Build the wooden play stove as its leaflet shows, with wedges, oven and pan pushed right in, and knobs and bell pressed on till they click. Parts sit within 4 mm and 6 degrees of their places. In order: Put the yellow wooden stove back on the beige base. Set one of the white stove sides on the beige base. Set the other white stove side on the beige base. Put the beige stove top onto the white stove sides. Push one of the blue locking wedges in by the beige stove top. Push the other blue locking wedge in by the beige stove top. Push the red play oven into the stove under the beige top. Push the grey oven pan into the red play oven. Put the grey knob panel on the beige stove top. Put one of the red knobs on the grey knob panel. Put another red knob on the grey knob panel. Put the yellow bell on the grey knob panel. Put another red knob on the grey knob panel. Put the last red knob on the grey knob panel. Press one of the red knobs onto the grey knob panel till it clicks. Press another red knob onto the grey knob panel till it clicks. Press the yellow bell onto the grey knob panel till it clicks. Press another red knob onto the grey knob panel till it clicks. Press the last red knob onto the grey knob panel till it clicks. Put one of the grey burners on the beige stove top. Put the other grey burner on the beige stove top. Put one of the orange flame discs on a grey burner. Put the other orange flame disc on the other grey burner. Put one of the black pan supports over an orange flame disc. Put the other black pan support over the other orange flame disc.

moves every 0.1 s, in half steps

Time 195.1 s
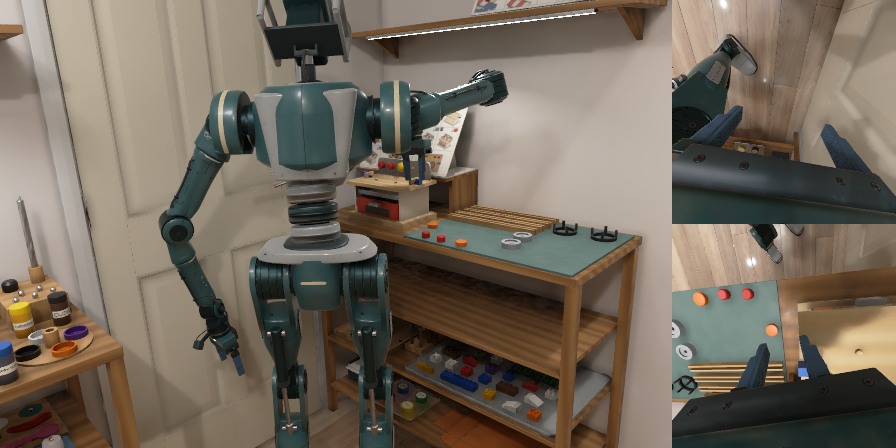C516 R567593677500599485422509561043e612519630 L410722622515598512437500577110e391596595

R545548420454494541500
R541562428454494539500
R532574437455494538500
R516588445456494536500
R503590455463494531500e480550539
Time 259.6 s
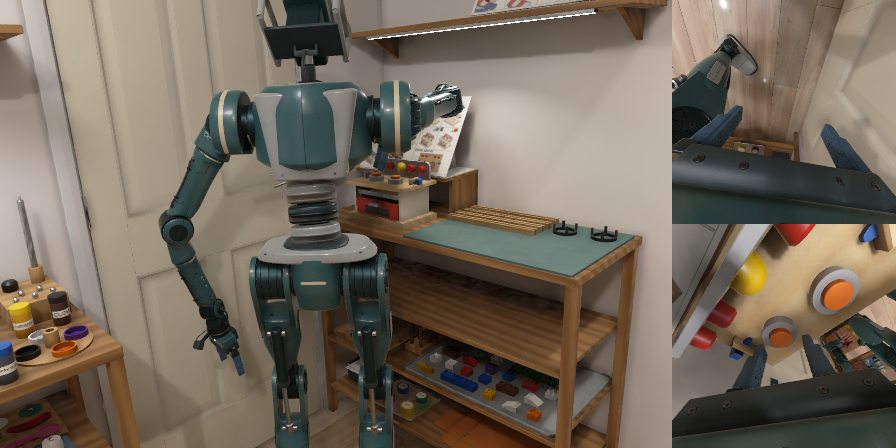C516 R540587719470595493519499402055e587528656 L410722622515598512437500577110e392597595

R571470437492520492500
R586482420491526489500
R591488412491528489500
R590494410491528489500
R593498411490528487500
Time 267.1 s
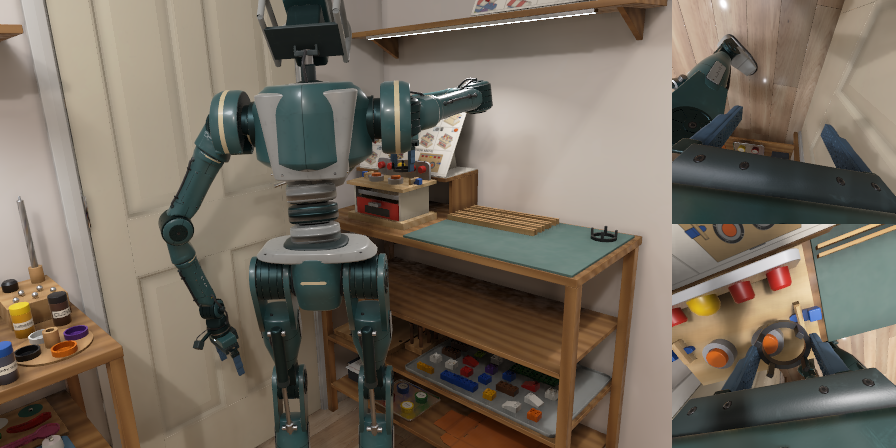C516 R557587700501600499564499423069e603525643 L410722622515598512437500577110e391597595

R469530519500490500500
R489520509501496502500
R499508503
hold
hold
hold
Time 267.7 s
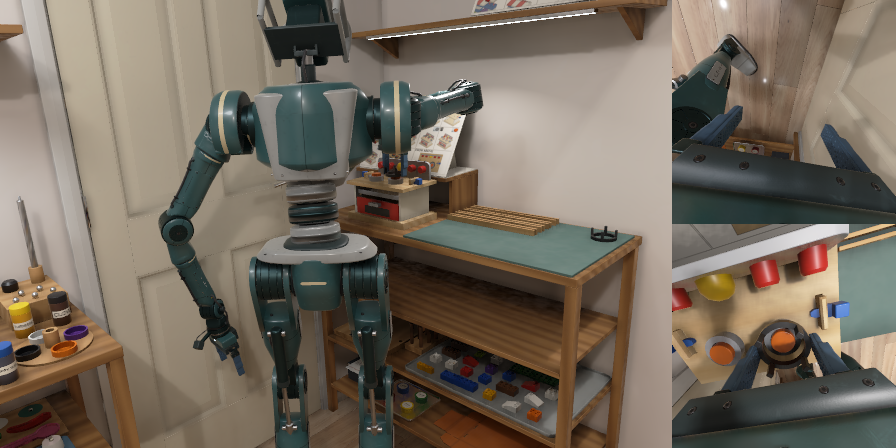C516 R553591703501600500568499427069e600525647 L410722622515598512437500577110e391597595

R501504502502500499500
R501508502
R501512502501498497500
R501512502
R501510502
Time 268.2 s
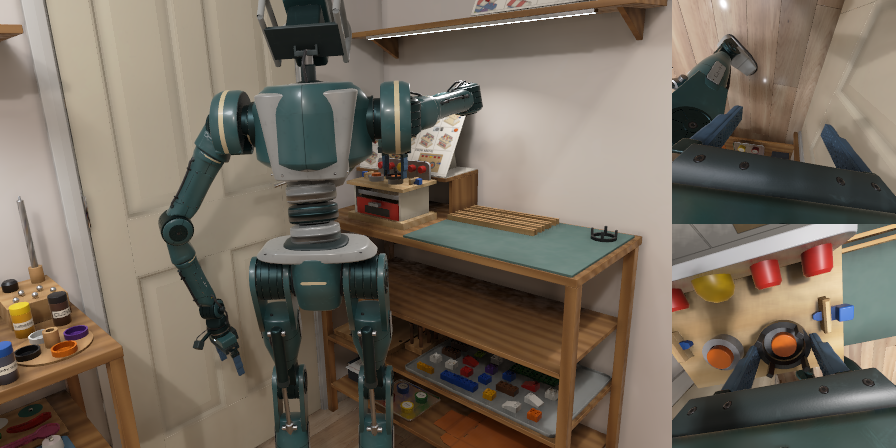C516 R553593703502600501569499428069e599526647 L410722622515598512437500577110e391597595

R500510500
R500510500
R500510500
R502510499
R502510499
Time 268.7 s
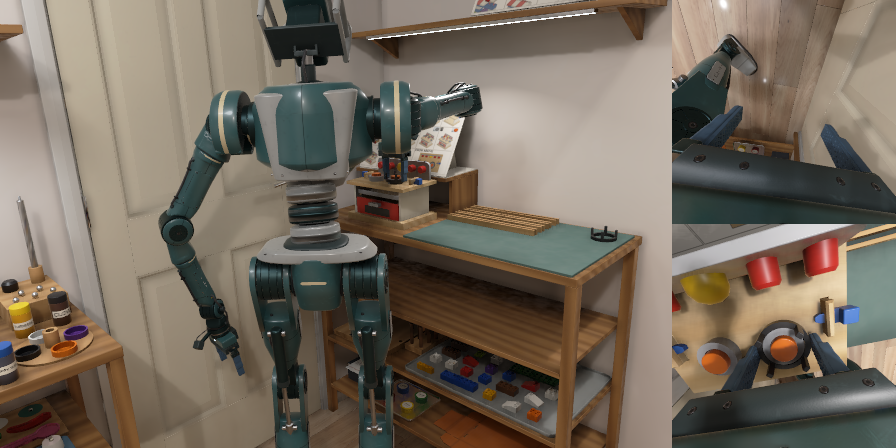C516 R553596703502600500569499428069e599527647 L410722622515598512437500577110e391597595

R500510500
R500510500
R500508500
R500504500
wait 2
R500502500500500500510
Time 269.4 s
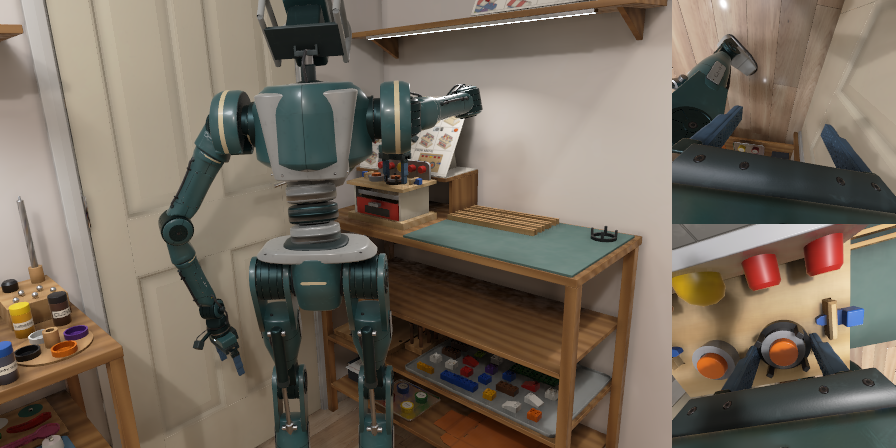C516 R553598703502600501569499428069e599528647 L410722622515598512437500577110e391597595

R500502500500500500509
hold
hold
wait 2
R500476500
R502452499
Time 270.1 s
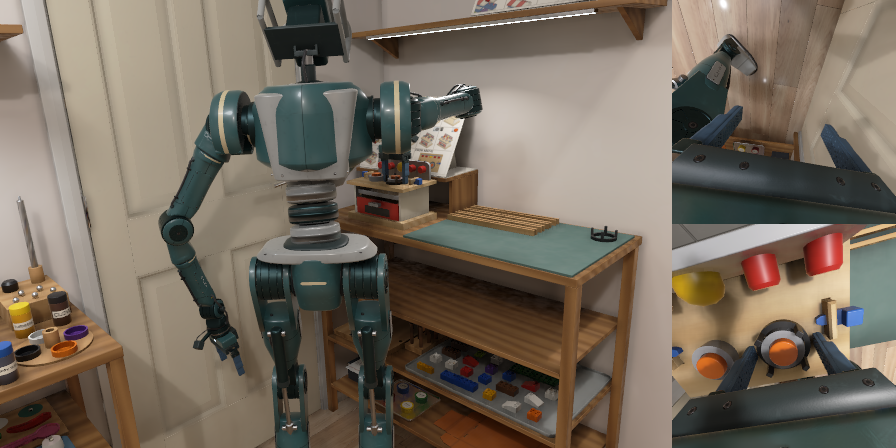C516 R553597703502600500569499427078e599528647 L410722622515598512437500577110e391597595

R507438495500502500500
R517442489500506500500
R542454471498516501500
R569470453496526500500
R591488442496534500500
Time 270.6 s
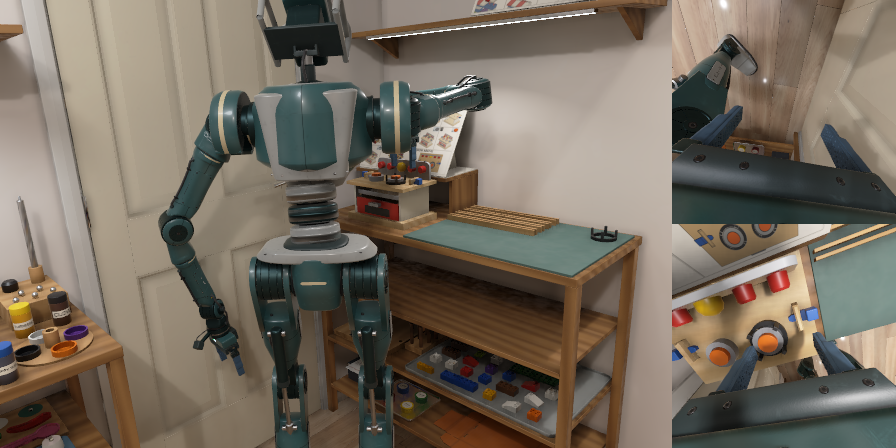C516 R562583698502600499560498420078e606523639 L410722622515598512437500577110e391597595

R601502436496538500500
R603514435495538498500
R605520436495536498500e544510414
R607524440494534496500
R609526443494532496500
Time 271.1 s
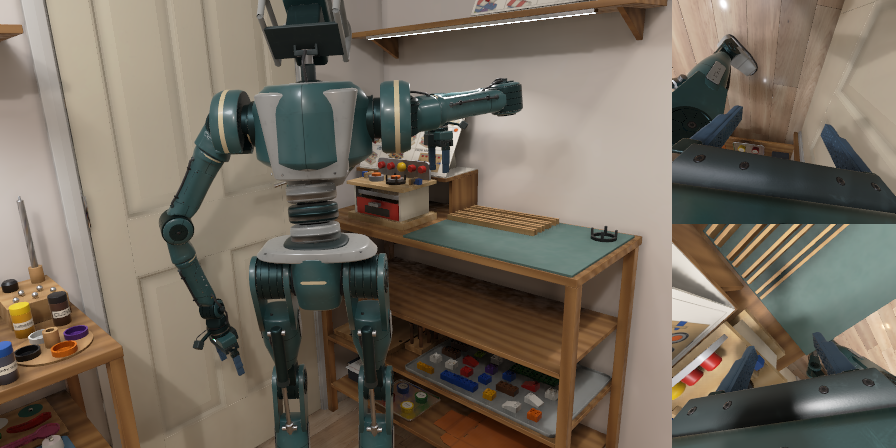C516 R587586682502600495532495406078e620526616 L410722622515598512437500578110e392596596

R608532446496528495500
R611534449498528494500
R612536451497526493500
R611538453497524493500
R610538456498524490500
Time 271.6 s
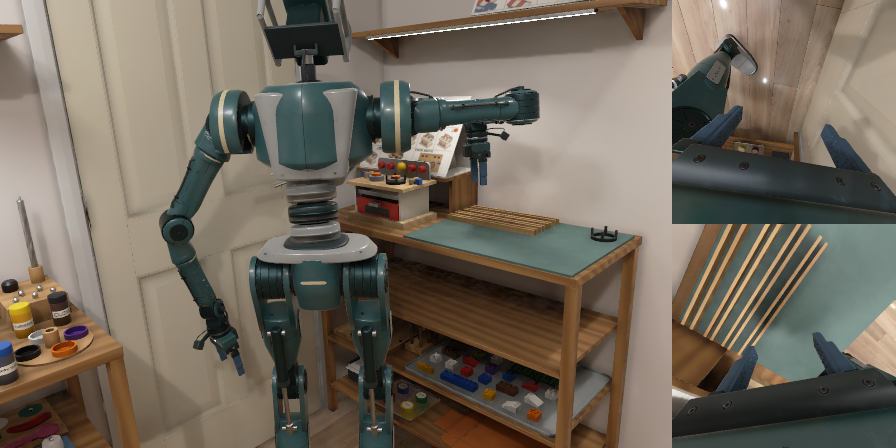C516 R619596666505599491504490401078e624530598 L410722622515598512437500577110e392596595

R612538453498524490500
R612536451500522489500
R610536447499524487500
R611534445499524487500
R609530443501524487500
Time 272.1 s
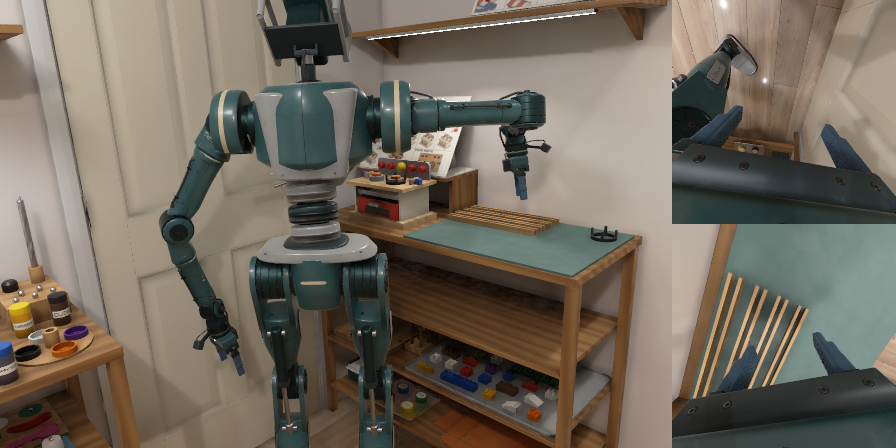C516 R649606652513598487481490402078e625532589 L410722622515598512437500577110e392596595

R610528441502524484500
R608528442501524482500
R609528439501524482500
R607530440504524483500
R606532438504524483500
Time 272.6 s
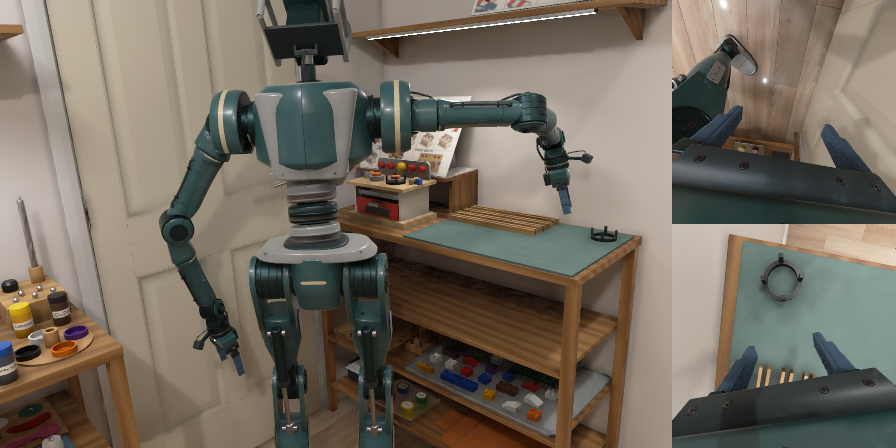C516 R678613635524596485459496409078e625533587 L410722622515598512437500577110e392596595

R598534444504522483500
R574536460503516488500
R548536475501508493500
R522524491500504496500e500506526
R506508500e498498510
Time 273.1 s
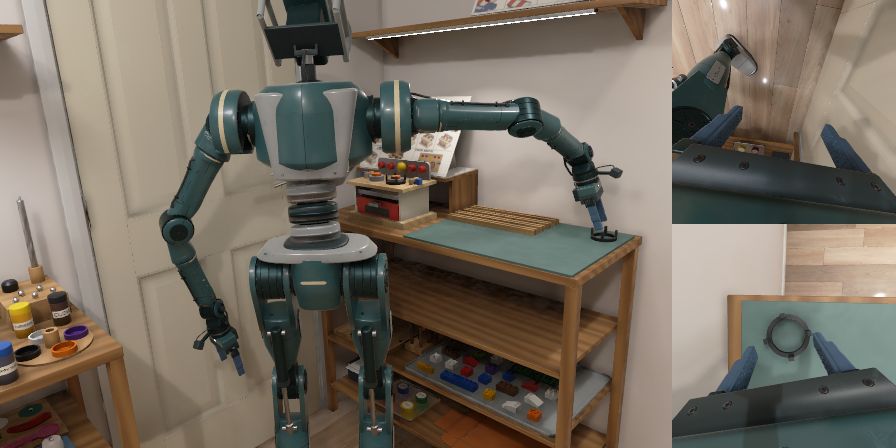C516 R696621624531594483448501415078e624536595 L410722622515598512437500577110e392596595

Re501496502
hold
hold
hold
hold
hold
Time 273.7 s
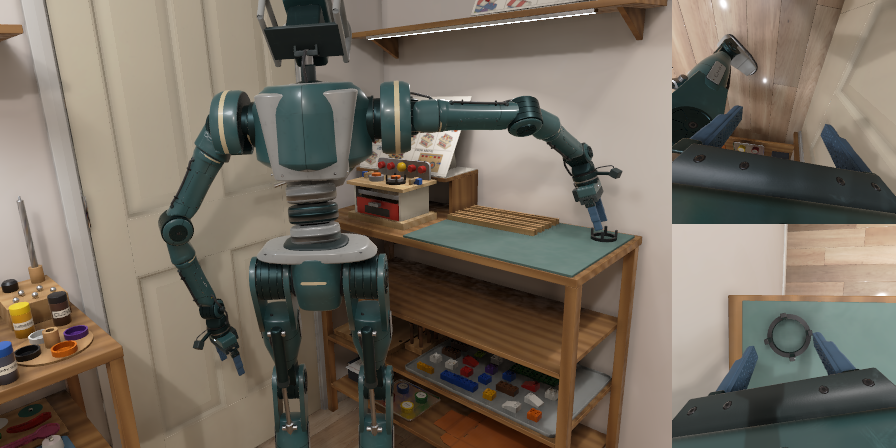C516 R696621625531593483448502415078e625536595 L410722622515598512437500577110e391597595

R502518488499502503504
R503534481499504503500
R508540484
R509536490498502501500
R505522496
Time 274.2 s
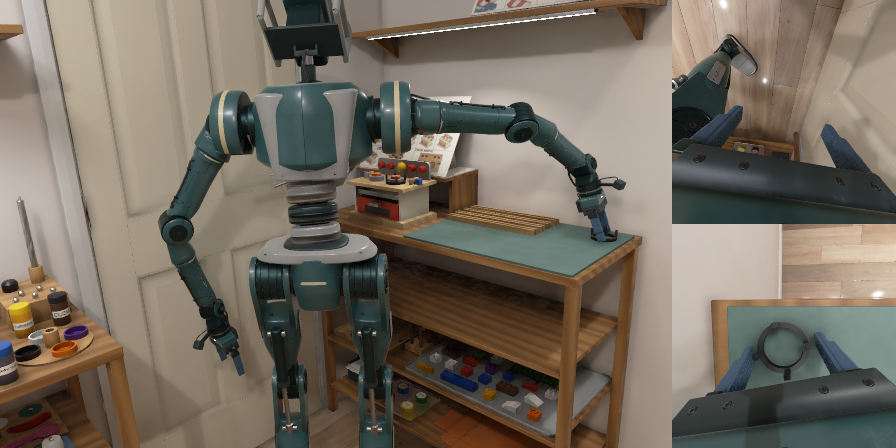C516 R697629621530594481446500416082e624540601 L410722622515598512437500577110e391597595

R502508499500500500500
hold
hold
R500502500500500500460
R500502500500500500460
R500502500502500499460
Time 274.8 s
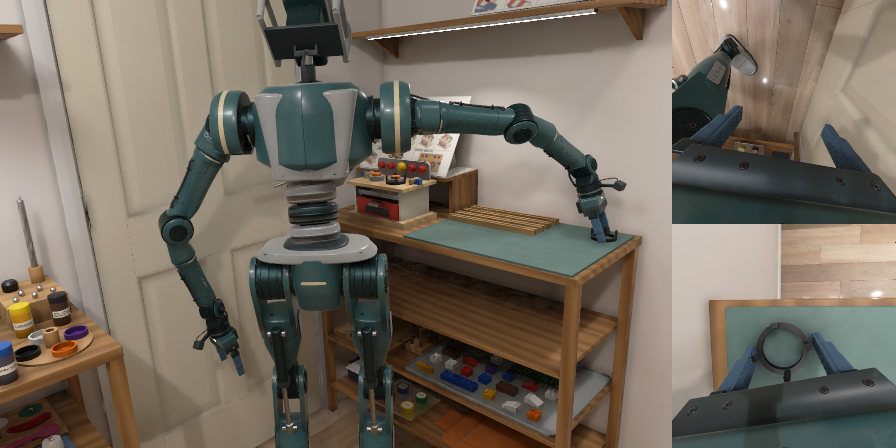C516 R697629621529594481445500416071e623541602 L410722622515598512437500577110e391597595

R501502502502500499460
R501502502500500500490
R501502502500498500490
R501502502500498500490
R501502502502500499500
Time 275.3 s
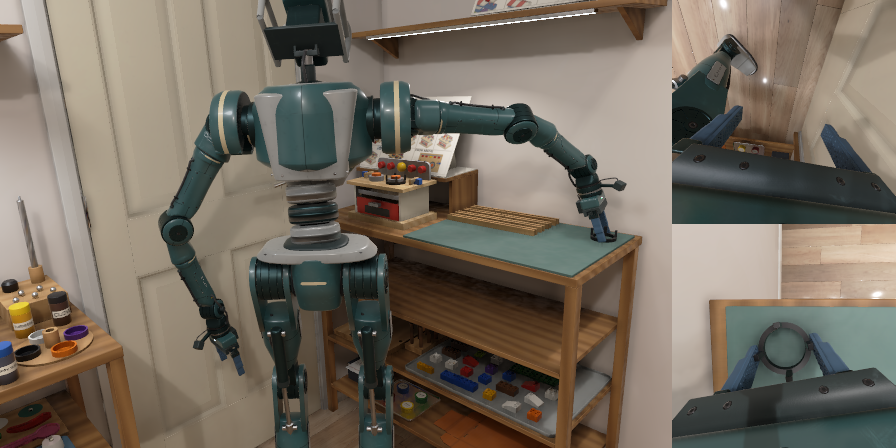C516 R697629621529594481446500416069e623541602 L410722622515598512437500577110e391597595

hold
hold
hold
hold
R495482504501498502500
R488460512502494504500
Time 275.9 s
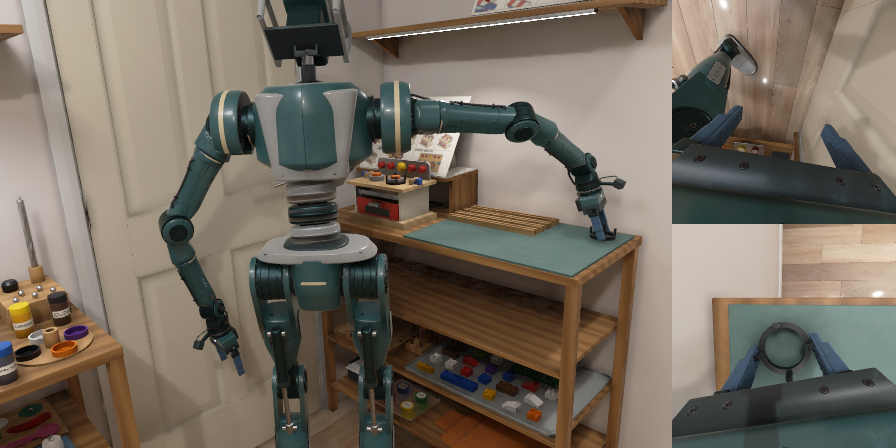C516 R697627622529594482447500415069e624540600 L410722622515598512437500577110e391597595

R463448524501484508500
R435446542503472512500
R419446556506464515500
R411446561507458517500
R406448561507456517500
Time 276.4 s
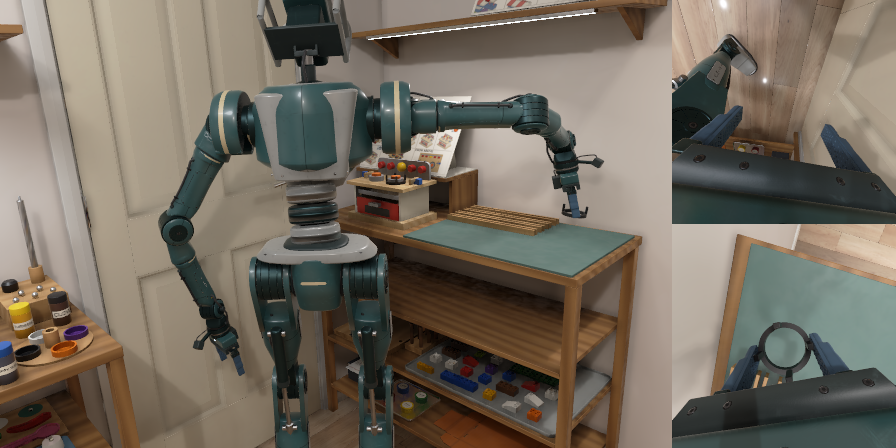C516 R677613635521598494474499403069e625533583 L410722622515598512437500577110e391597595

R405450562507458517500
R402452561508460514500
R399452558507462512500
R396452552506466510500
R392452552508468510500
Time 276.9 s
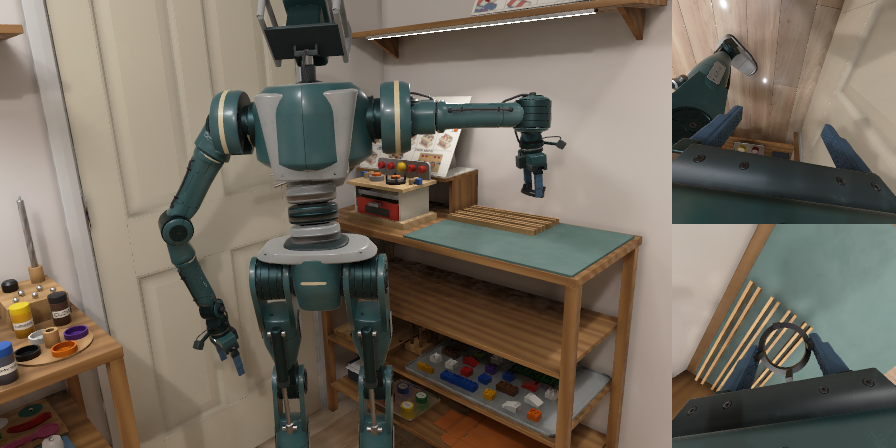C516 R651600651511599506508505400069e624533577 L410722622515598512437500577110e391597595

R390454548508472508500
R387456545505476507500
R387458541503480503500
R386460539503482503500
R387464541503480501500
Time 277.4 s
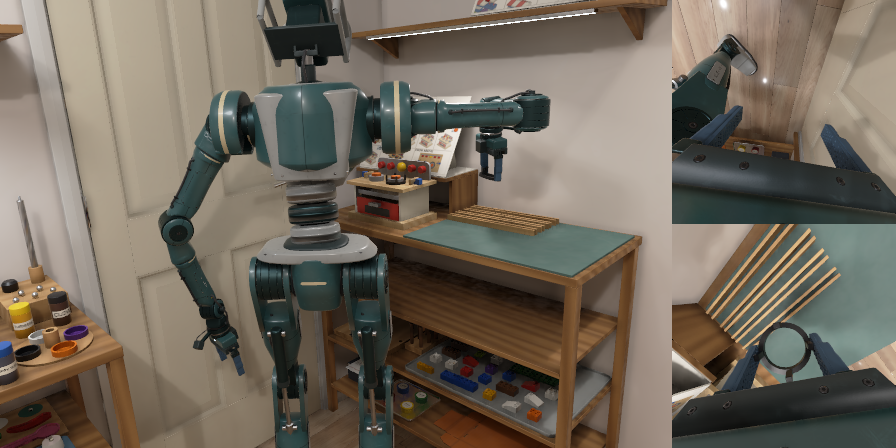C516 R621588663506599513528511405069e624532581 L410722622515598512437500577110e391597595

R387470545503476501500
R389476551502472499500
R391478557504468498500
R391482561505464496500e491482586
R398488562507462495500
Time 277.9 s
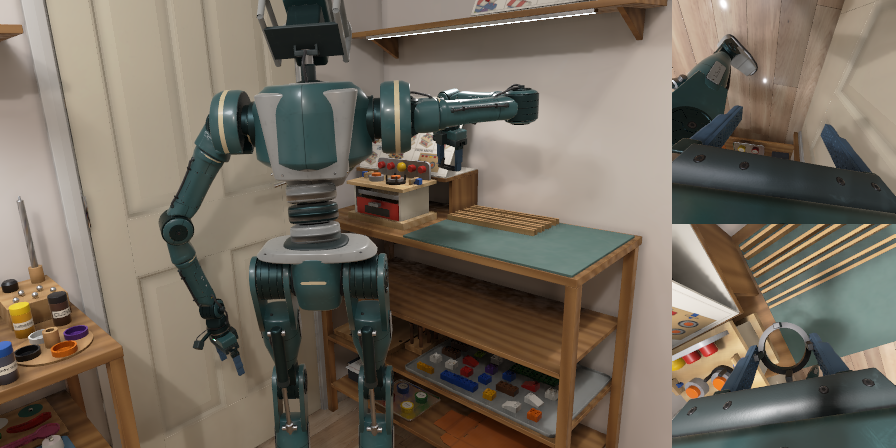C516 R591582678504598517555512417069e624529600 L410722622515598512437500578110e392596595

R401490568506458493500
R401494568506456493500
R400494572508454492500
R405496573507454491500e457488594
R407500572507452491500e449486591
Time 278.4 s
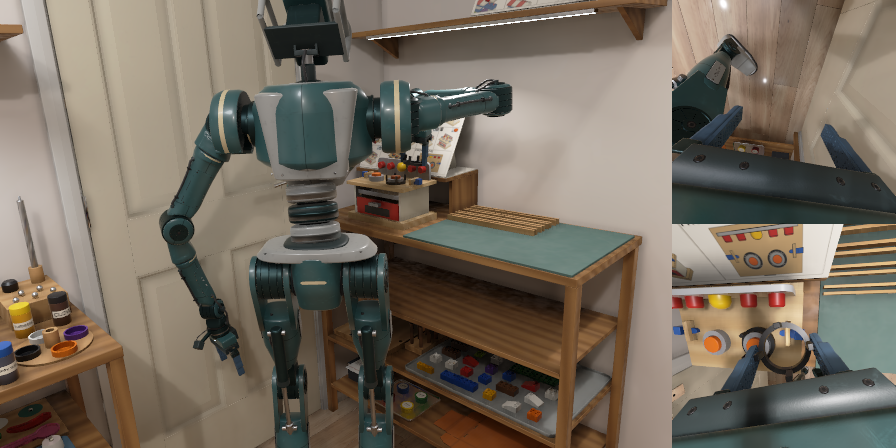C516 R568580695503597523582511444069e615526627 L410722622515598512437500577110e392596596

R405502574509452490500e441488588
R409506573508454488500
R409508573508454488500
R415516566508456488500
R430524555509464490500
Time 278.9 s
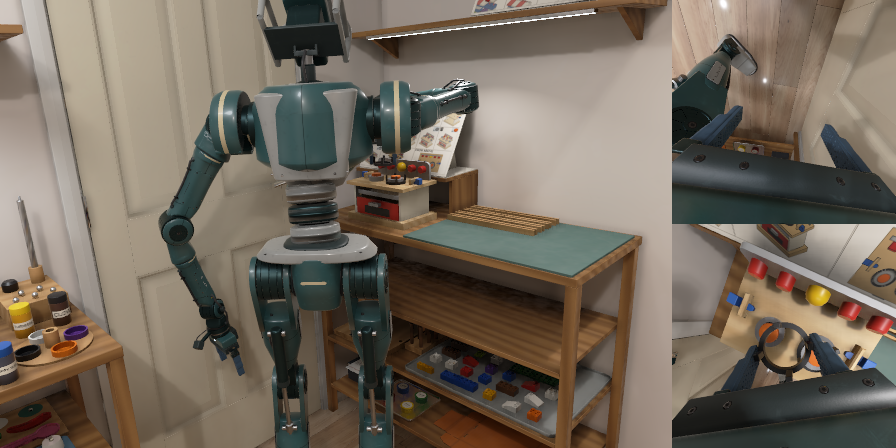C516 R543583715502595530599503484069e598525648 L410722622515598512437500577110e391597595

R454536539506476493500
R478542520503488497500
R494528507
hold
hold
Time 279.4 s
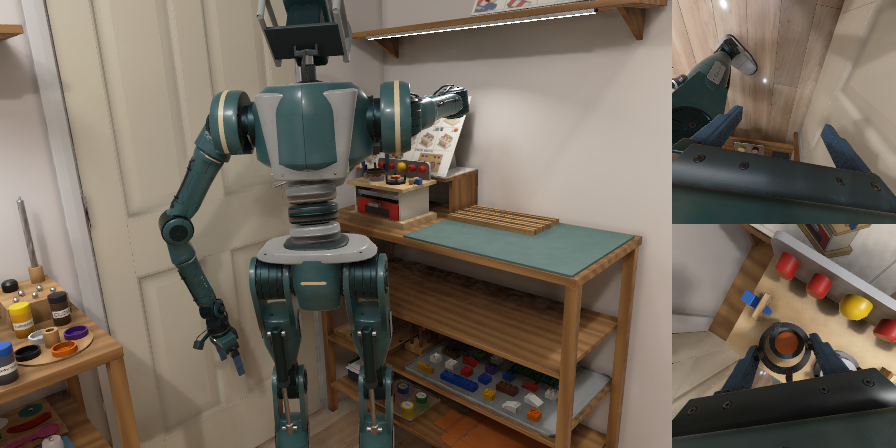C516 R536590720502594533600499496069e591528653 L410722622515598512437500577110e391597595

R504504505
R506508510500502500500
R506506508
hold
hold
hold
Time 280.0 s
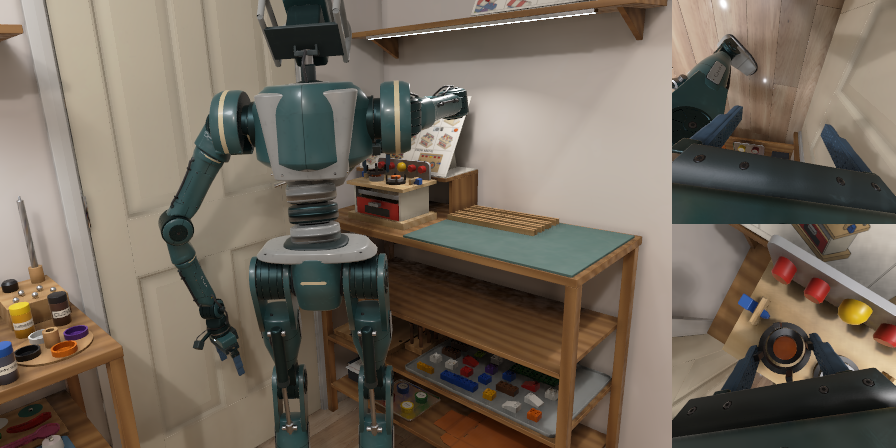C516 R537591722502594533600499496069e591529654 L410722622515598512437500577110e391597595

R500504500
R500510500502500499500
R500512500
R500512500
R500512500
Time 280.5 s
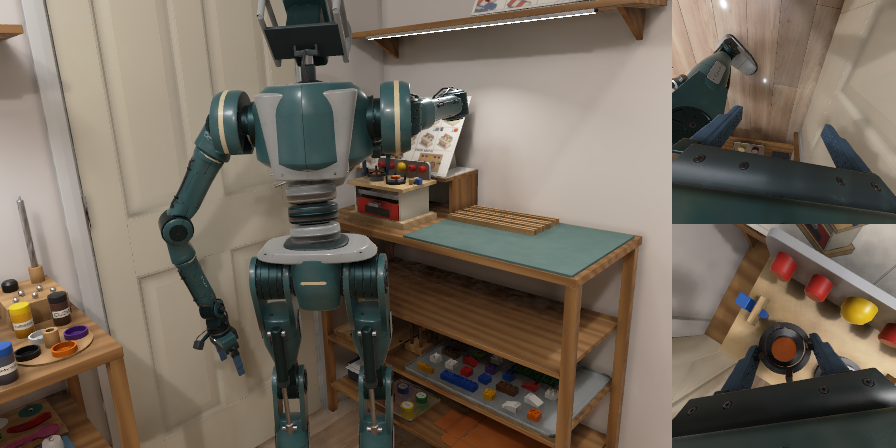C516 R538593722503594534600499496069e591530654 L410722622515598512437500577110e391597595

R500512500
R500512500
R500512500
R500512500
R500510500
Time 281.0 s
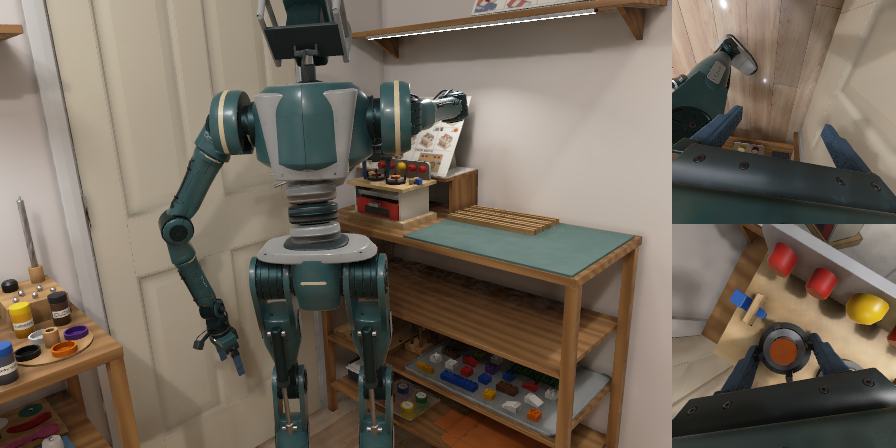C516 R538596722503594534600499496069e591532654 L410722622515598512437500577110e391597595

R500508500
hold
R500502500
hold
hold
R500500500500500500510
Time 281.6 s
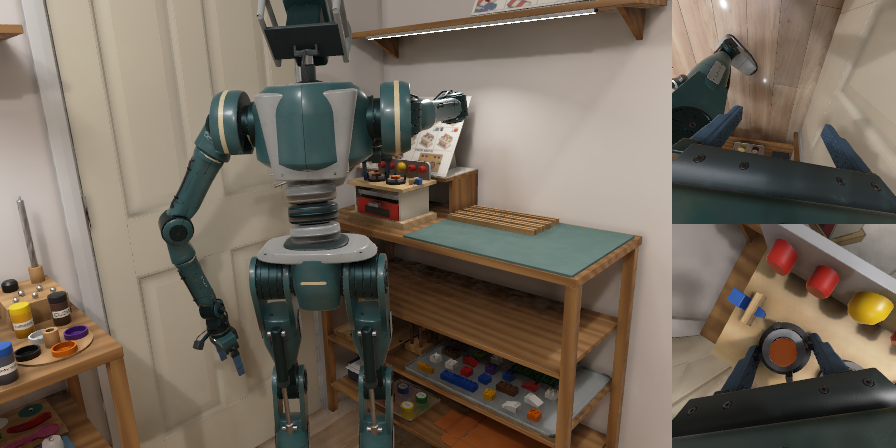C516 R538597722503594534600499496070e591532654 L410722622515598512437500577110e391597595

R500500500500500500509
hold
hold
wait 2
R500482494
R498462486e508474494
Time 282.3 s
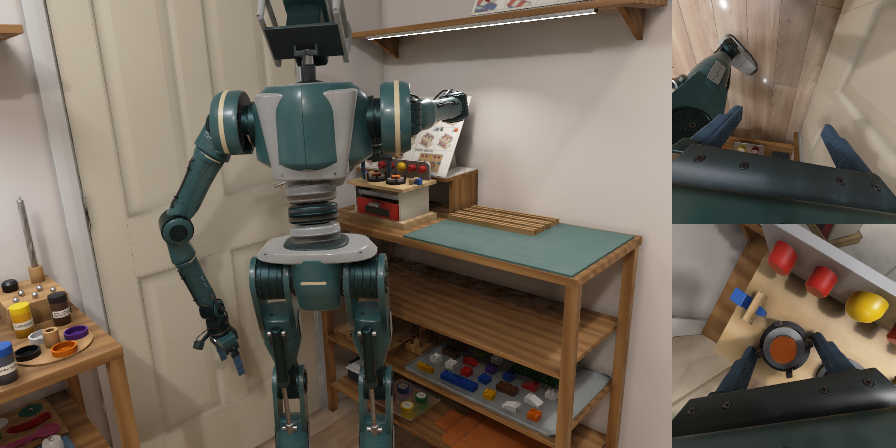C516 R537596721503594534600499496078e591532654 L410722622515598512437500577110e391597595

R496450480
R489446474
R468444461
R448438448
R437436444
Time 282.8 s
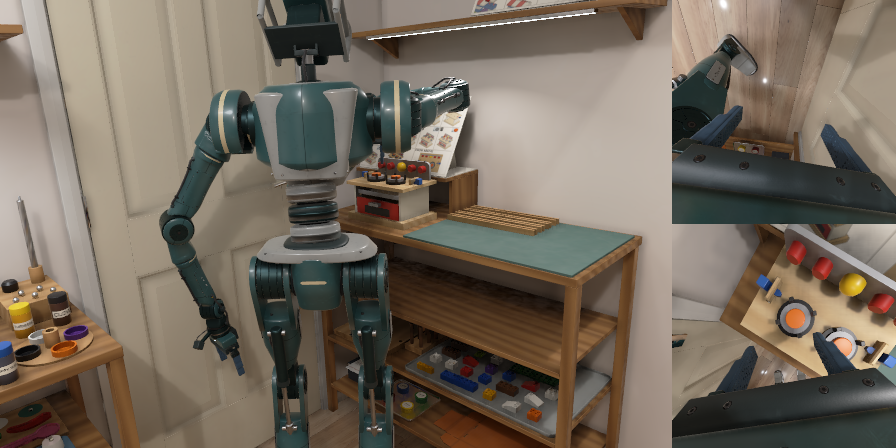C516 R529579711502594534600499495078e592523653 L410722622515598512437500577110e392596596

R438440446
R450452454
R464466465
R481480482
R493494494
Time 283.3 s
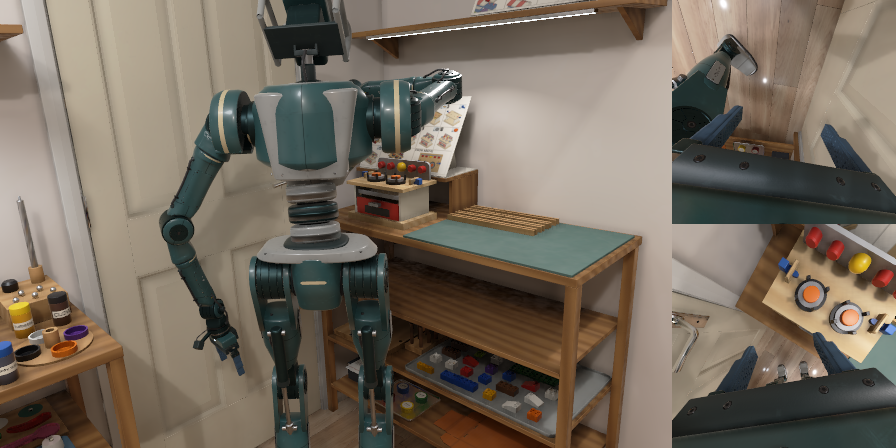C516 R519569702502594534600499495078e587517655 L410722622515598512437500577110e392596596

hold
hold
hold
hold
hold
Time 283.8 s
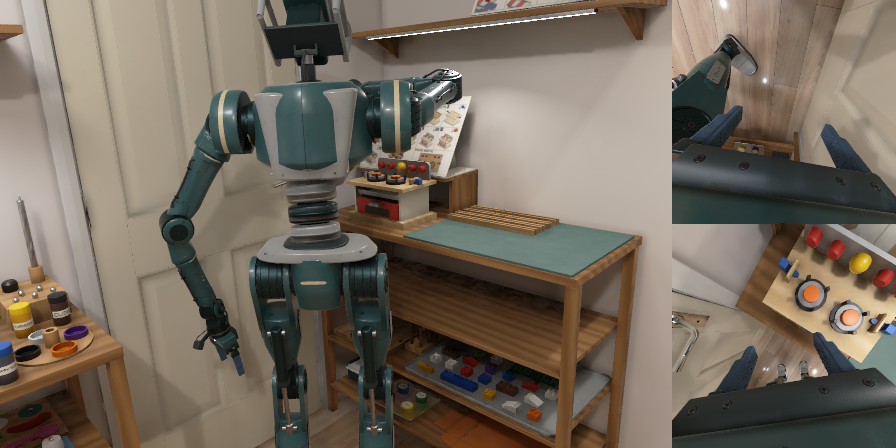C516 R519569702502594534600499495078e587517655 L410722622515598512437500577110e392596595

hold
hold
hold
hold
hold
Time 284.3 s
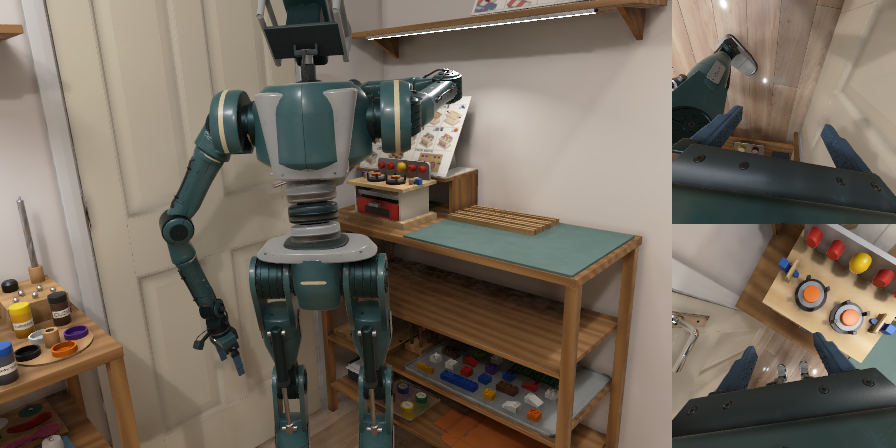C516 R519569702502594534600499495078e587517655 L410722622515598512437500577110e392596596

done
